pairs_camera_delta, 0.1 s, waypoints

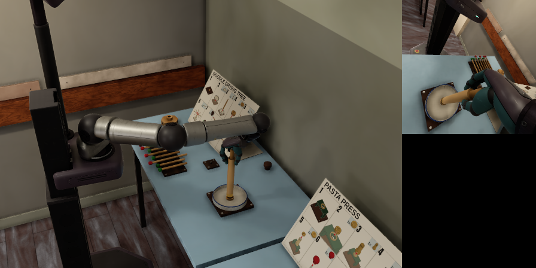R 123 110 1896, 5 82 57, -89 -22 39, 21, tips 14 26 124, 23 63 124, 6 63 124, -10 43 56, -22 42 51. Base. Camera 2115, 0 -83 -55

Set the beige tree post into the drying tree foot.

position x=+1 y=+8 z=+6 rotation rx=-0.2 ry=-0.1 rz=+0.2 grip=-15 thumb thumb_x=+2 thumb_y=+14 thumb_z=-3 index index_x=-1 index_y=-3 index_z=+0 middle middle_x=+0 middle_y=-6 middle_z=-1 ring ring_x=+0 ring_y=+0 ring_z=+0 little little_x=+1 little_y=-1 little_z=+1 | base forward=+0 left=+0 turn_left=+0.0
